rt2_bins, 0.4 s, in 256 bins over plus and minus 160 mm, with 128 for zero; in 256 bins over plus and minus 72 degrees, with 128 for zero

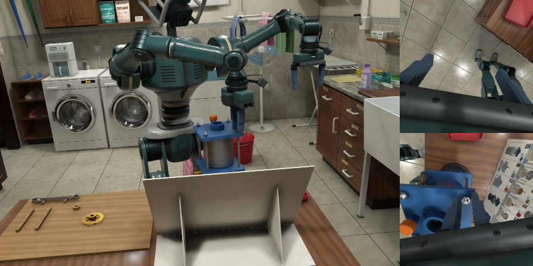R 543 21 1108, -1 1 -100, 99 12 -1, 19. L 395 406 1168, 0 0 -100, 0 -100 0, 110. Base. Camera 1488 -484 1463, -88 35 -33, 39 92 -6

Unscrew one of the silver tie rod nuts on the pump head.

0 128 128 128 128 128 115 210 128 128 128 128 128 128 0 128 128 128
